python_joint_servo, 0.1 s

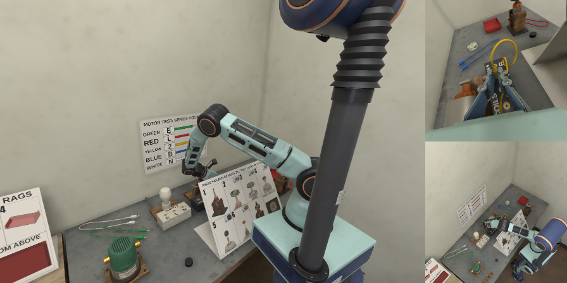R joints -41 62 -22 91 -38 58 138, 539 0 87, 10 -81 -58, -99 -13 0, 11. Torso joints 406. Base. Camera -271 501 671, 84 -43 -34, -45 -89 2
arm.servo_j([-0.714, 1.083, -0.381, 1.582, -0.664, 1.006, 2.414])
arm.gripper.move(0.011)
torso.move(0.406)
base.move(0.000, 0.000, 0.000)

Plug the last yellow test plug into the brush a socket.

arm.servo_j([-0.711, 1.083, -0.383, 1.586, -0.665, 0.998, 2.414])
arm.gripper.move(0.000)
